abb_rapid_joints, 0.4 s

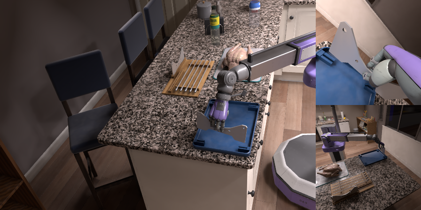R joints -68 95 261 20 -63 -44, 307 794 119, 10 2 -99, -27 96 0, 0, tips 15 41 122, 21 55 121, 5 54 122, -12 53 119, -28 52 107. Torso joints 672. Base. Camera -232 1699 1072, 57 -57 -59, -78 -61 -16
MoveAbsJ [-67.6,94.7,260.8,20.0,-62.8,-44.2], vmax, fine, tool0;
g_MoveTo 0.0;
Set_thumb [15.1,41.0,121.6];
Set_index [21.1,55.1,121.1];
Set_middle [4.7,54.2,121.9];
Set_ring [-12.0,52.6,119.0];
Set_little [-27.7,51.5,106.5];
Set_torso [672.5];
Set_base [0.0,0.0,0.0];

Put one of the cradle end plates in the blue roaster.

MoveAbsJ [-68.2,94.7,264.5,20.8,-63.0,-45.0], vmax, fine, tool0;
Set_thumb [16.4,54.3,116.0];
Set_index [20.4,45.9,118.3];
Set_middle [4.4,51.6,120.9];
Set_ring [-12.4,52.3,118.7];
Set_little [-27.0,51.7,107.0];
